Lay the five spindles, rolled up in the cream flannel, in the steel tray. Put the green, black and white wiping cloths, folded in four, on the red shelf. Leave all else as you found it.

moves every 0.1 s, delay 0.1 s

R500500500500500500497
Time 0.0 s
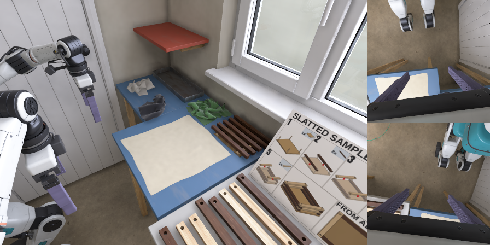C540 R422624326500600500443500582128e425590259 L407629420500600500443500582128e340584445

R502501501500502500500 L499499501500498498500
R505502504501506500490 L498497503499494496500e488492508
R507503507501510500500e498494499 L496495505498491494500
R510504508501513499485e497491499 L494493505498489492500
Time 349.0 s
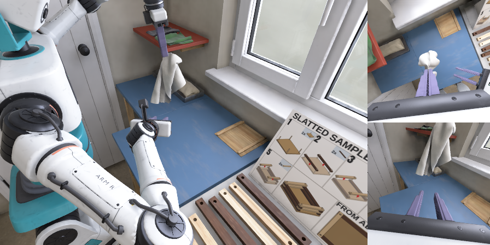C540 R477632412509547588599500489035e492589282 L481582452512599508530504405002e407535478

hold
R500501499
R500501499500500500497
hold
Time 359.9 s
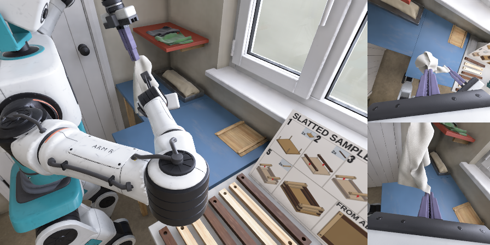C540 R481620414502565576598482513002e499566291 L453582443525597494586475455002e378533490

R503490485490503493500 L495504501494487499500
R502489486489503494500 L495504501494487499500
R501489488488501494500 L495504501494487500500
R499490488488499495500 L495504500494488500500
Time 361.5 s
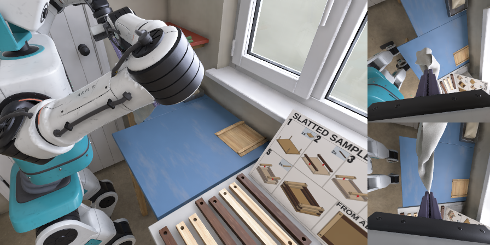C540 R477600393521597512587476544002e495532316 L446591440533592480591475533002e362540495

R496487489485497497500 L496505497494489501500
R497488490486496497500 L496504498494489501500
R498490493490497497500 L497503499495491501500
R499494494493498498500 L498502499497495500500
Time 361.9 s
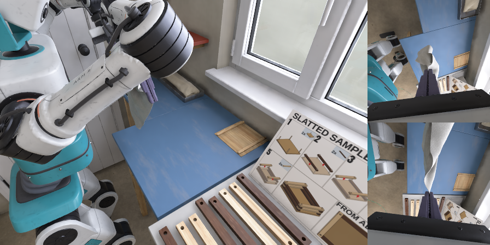C540 R476594389526596493583482553002e492526325 L444592439534591477585481549002e359542496

R499497497 L499502499499498500500
hold
R500500500
hold
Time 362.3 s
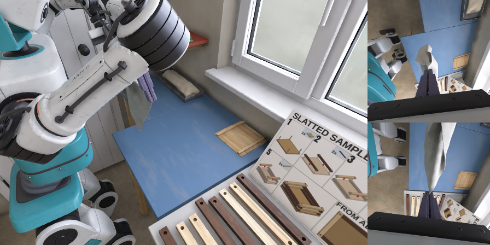C540 R475593388527596489582483554002e490525328 L443593439535591476583481552002e358543496

hold
hold
hold
hold
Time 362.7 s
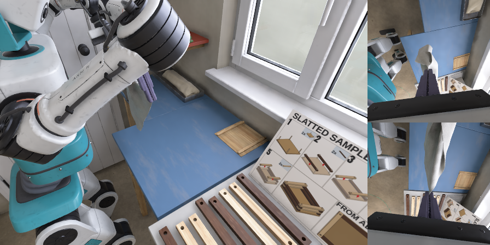C540 R475593388527596489582483554002e490525328 L443593439535591476583481552002e358543496

hold
hold
hold
hold
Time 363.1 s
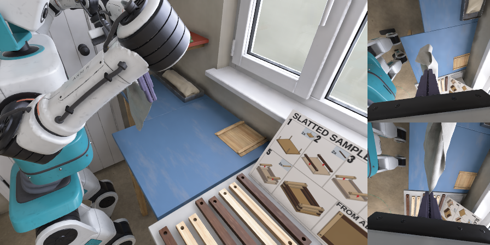C540 R475593388527596489582483554002e490525328 L443593439535591476583481552002e358543496

hold
hold
L500500500500499500500
hold
hold
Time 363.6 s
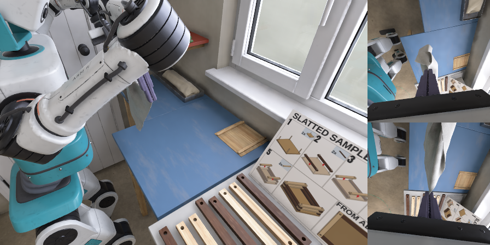C540 R475593388527596489582483554002e490525328 L443593439535591477583481553002e358543496

hold
L500499500500500500509
hold
L500500500
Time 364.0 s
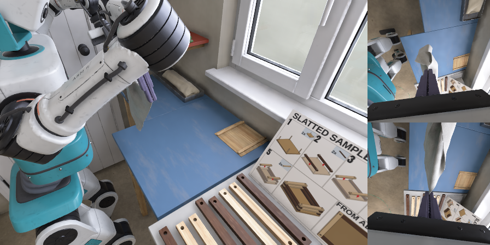C540 R475593388527596489582483554002e490525328 L443593439535591477583481553002e358543496

hold
hold
L499500501
L498500503
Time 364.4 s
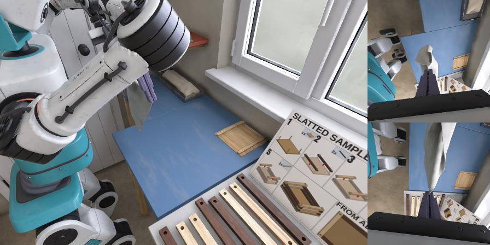C540 R475593388527596489582483554002e490525328 L443593439535591477583481553002e358543496

L498500504
R500500500499500500500 L497500504
L497500504
L497500505
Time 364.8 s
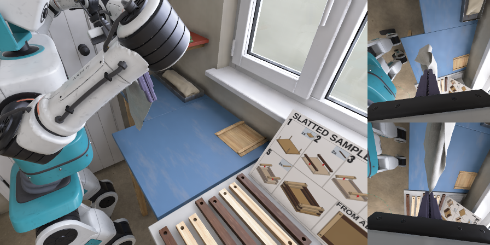C540 R475593388527596489582483554002e490525328 L442593440535591477583481553002e356544496

L498500505
L498500504
L498500504
L497500504
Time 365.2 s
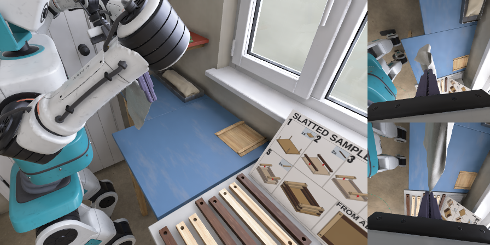C540 R475593388527596488582483554002e490525328 L441593442535591477583481553002e355545497

L497500504
L497500504
L498500503
hold
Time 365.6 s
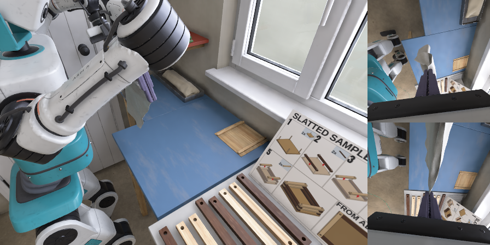C540 R475593388527596489582483554002e490525328 L440593444535591477583481553002e353546497

hold
hold
hold
hold
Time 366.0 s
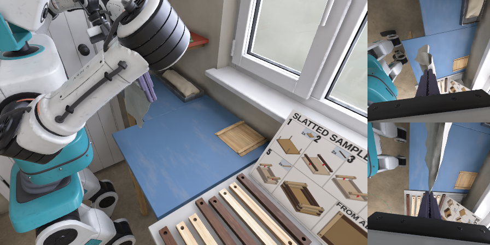C540 R475593388527596489582483554002e490525328 L440593444535591477583481553002e352547497

hold
hold
hold
hold
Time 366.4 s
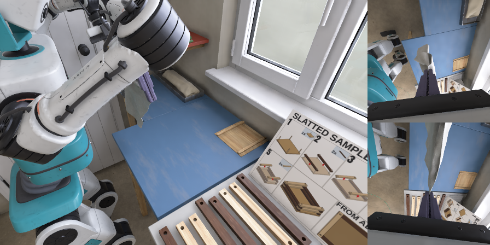C540 R475593388527596489582483554002e490525328 L440593444535591477583481553002e352547497

hold
hold
hold
hold
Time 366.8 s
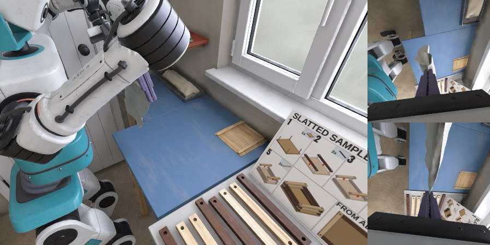C540 R475593388527596489582483554002e490525328 L440593444535591477583481553002e352547497

hold
hold
hold
hold
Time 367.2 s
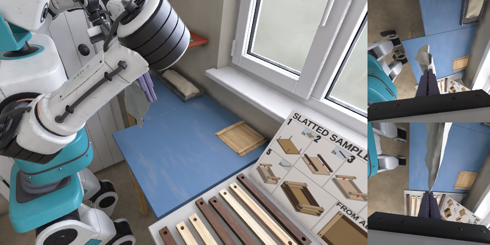C540 R475593388527596489582483554002e490525328 L440593444535591477583481553002e352547497

hold
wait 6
L500500501
L499500502
L498500503
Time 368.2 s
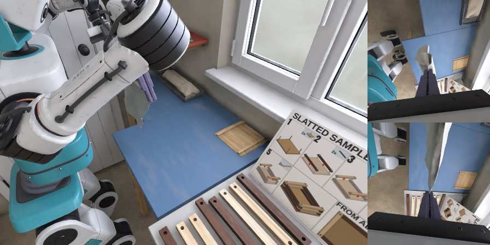C540 R475593388527596489582483554002e490525328 L440593444535591477583481553002e352547497

L498500503
L498500503
L498500504
L498500504
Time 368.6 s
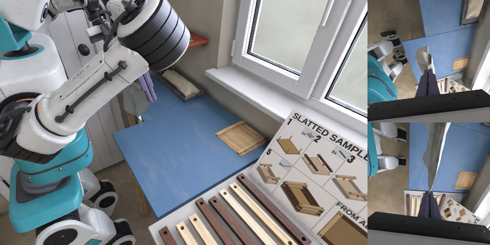C540 R475593388527596489582483554002e490525328 L439593445535591476583481553003e351547497

L498500503
L498500503
hold
hold
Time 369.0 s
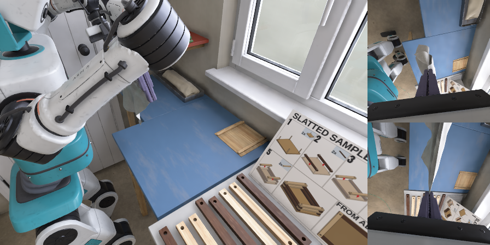C540 R475593388527596489582483554002e490525328 L439593447536590476583481553002e350548497

hold
hold
hold
hold
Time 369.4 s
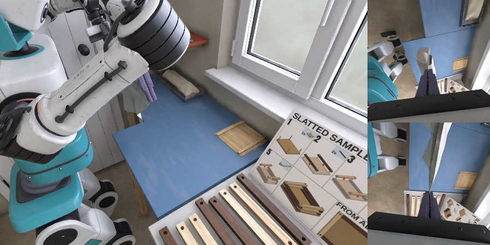C540 R475593388527596489582483554002e490525328 L439593447535590476583481553002e350548497

hold
hold
hold
hold
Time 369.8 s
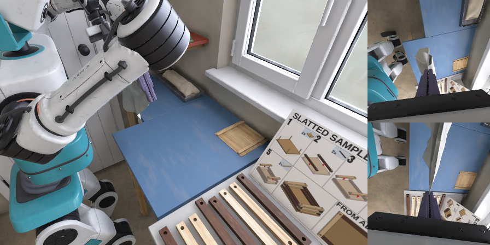C540 R475593388527596489582483554002e490525328 L439593447535590476583481553002e350548497

hold
hold
hold
hold
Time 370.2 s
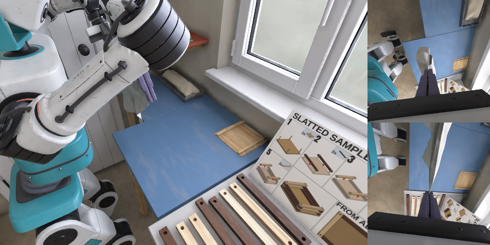C540 R475593388527596489582483554002e490525328 L439593447535590476583481553002e350548497

hold
hold
hold
hold
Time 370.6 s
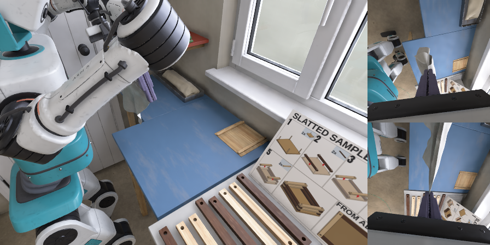C540 R475593388527596489582483554002e490525328 L439593447535590476583481553002e350548497

hold
hold
hold
hold
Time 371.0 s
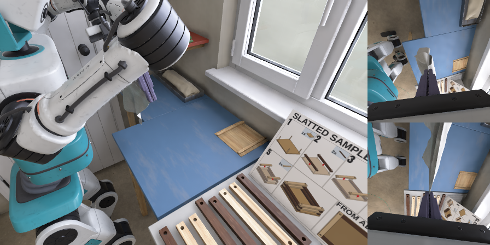C540 R475593388527596489582483554002e490525328 L439593447535590476583481553002e350548497

hold
hold
hold
hold
hold
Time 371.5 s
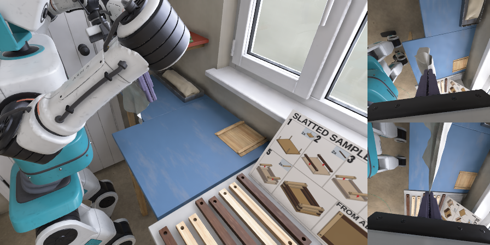C540 R475593388527596489582483554002e490525328 L439593447535590476583481553002e350548497

L500500501501500501509
hold
L499500500500500500500
hold
hold
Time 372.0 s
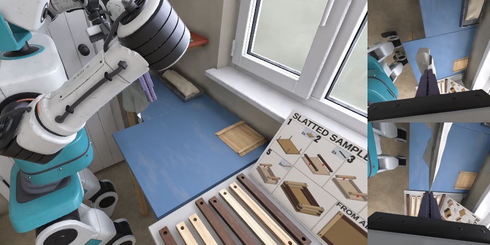C540 R475593388527596489582483554002e490525328 L439593447535591477583482553002e350548497

hold
hold
hold
hold
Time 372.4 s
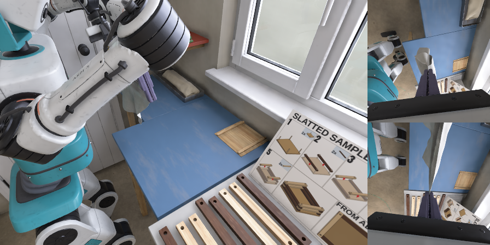C540 R475593388527596489582483554002e490525328 L438593447535591476583481553002e350548497

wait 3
L500499501
L500497501
L499495501
L499494501
L499494501
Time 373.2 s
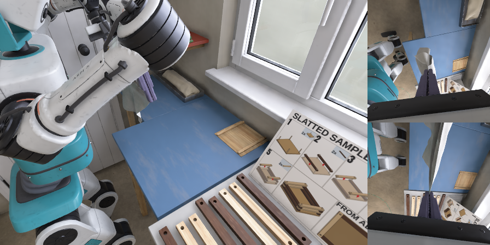C540 R475593388527596489582483554002e490525328 L438592447535591476583482553002e350548497

L499495501
L499495502
L499495502
L499495502
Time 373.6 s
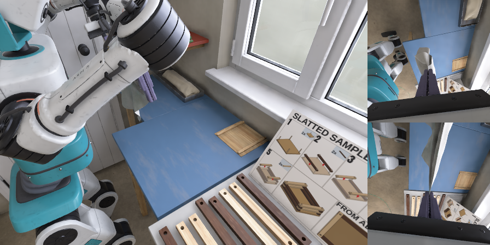C540 R475593388527596489582483554002e490525328 L438590447535590476583481553002e350548497

L499495501
L499495501
L499495502
L499496502
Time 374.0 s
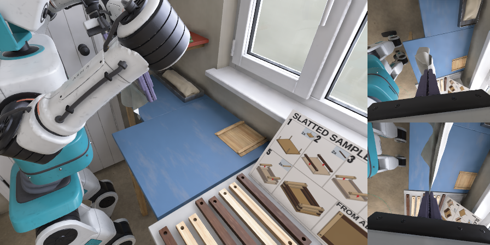C540 R475593388527596489582483554002e490525328 L438587447535590476583481553002e350547497

hold
L500499501
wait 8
L499499502
L498499503
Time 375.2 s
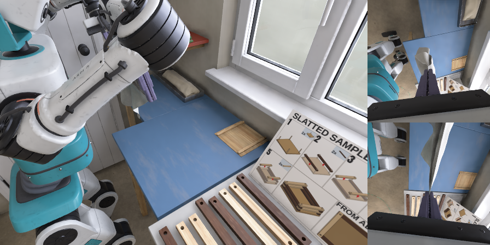C540 R475593388527596489582483554002e490525328 L438587448535590476583482553002e350547497

hold
L499499502
L499499502
L499500502
